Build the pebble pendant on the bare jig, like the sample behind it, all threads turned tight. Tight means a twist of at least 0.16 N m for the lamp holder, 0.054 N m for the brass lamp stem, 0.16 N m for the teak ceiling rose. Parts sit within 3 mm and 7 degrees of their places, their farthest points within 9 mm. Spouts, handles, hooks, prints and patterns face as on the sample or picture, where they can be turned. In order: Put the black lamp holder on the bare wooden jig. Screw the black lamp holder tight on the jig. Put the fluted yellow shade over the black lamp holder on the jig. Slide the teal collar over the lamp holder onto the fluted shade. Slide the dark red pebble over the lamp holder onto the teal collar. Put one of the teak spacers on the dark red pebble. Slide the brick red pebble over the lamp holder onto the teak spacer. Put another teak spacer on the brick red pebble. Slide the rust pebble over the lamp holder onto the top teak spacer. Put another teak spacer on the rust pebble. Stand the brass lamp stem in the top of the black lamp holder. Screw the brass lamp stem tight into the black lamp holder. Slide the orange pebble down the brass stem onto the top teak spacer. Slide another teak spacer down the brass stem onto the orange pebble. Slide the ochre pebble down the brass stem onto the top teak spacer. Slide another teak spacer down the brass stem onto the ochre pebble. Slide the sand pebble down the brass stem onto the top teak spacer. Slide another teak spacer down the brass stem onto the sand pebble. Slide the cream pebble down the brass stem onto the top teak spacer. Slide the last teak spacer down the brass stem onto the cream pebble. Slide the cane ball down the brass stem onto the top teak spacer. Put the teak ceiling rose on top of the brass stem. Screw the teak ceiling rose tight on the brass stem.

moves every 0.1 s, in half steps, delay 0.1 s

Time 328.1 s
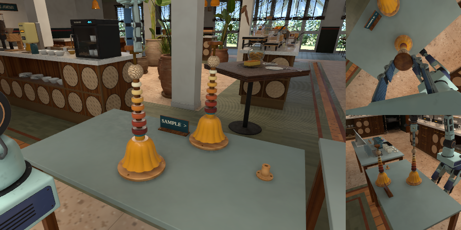C522 R469519437499600499532499405057e419452365

R500500500500614500500
R500500500500614500500
R500500500500614500500
R500500500500614500500
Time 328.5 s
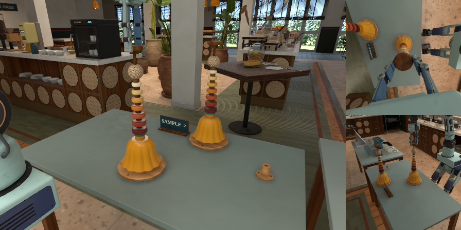C522 R469519437499600499450499413057e418452366

R500500500500614500500
R500500500500600500500
R500500500500584500500
R500500500500552500500
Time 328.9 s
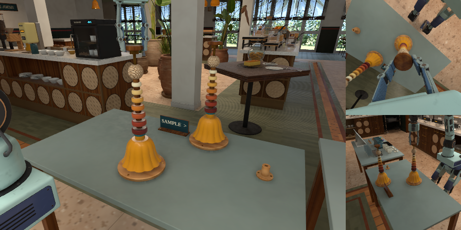C522 R469519437500600499403499474057e417452366

hold
R500500500500504500500
hold
hold
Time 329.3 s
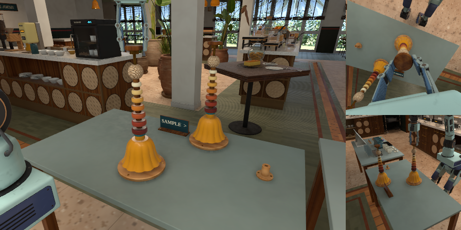C522 R469519437500600499400500490057e417452366

R500500500500498500510
R500500500500500500509
R500500500500500500500
hold
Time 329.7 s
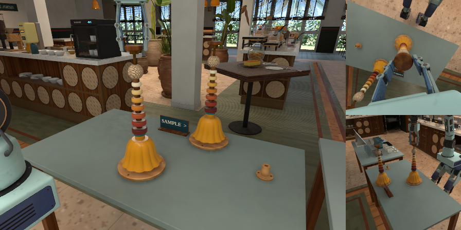C522 R469519437500600499401500490066e417452366

R500500500500498500508
R500500500500476500500
R500500500500444500500
R500500500500416500500
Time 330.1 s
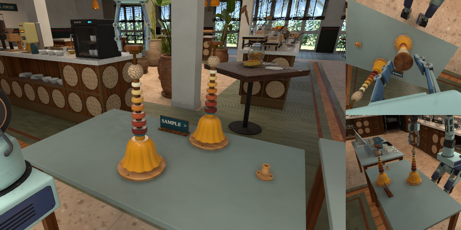C522 R469519437500600499403499477074e417452366

R500500500500398500500
R500500500500390500500
R500500500500386500500
R500500500500386500500
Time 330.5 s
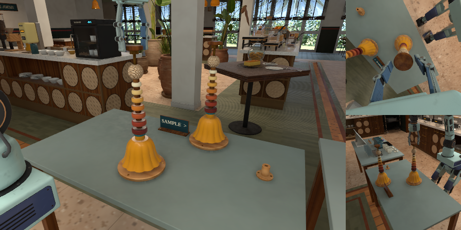C522 R469519437500600499446499416074e418452365

R500500500500386500500
R500500500500386500500
R500500500500386500500
R500500500500386500500
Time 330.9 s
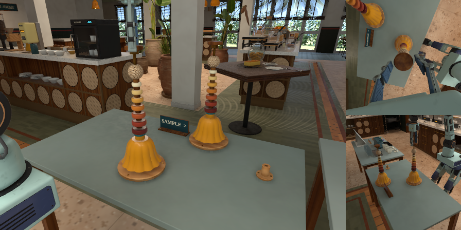C522 R469519437499600499528500404074e419452365

R500500500500386500500
R500500500500386500500
R502498500500388500500
R500498500500386500500
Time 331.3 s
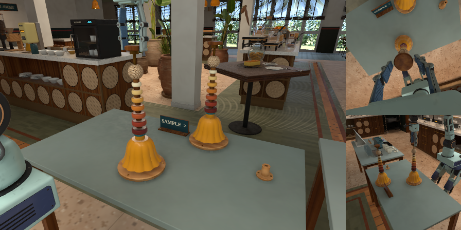C522 R469519437499600499590500457074e420452364

R500500500500386500500
R500502500500386498500
R500500500500386498500
R500500500500388500500
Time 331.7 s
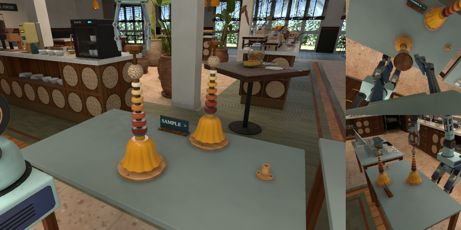C522 R469519437500600499592501540074e421452363

R500500500500386500500
R500500500500388500500
R500498500500388500500
R500500500500400500500
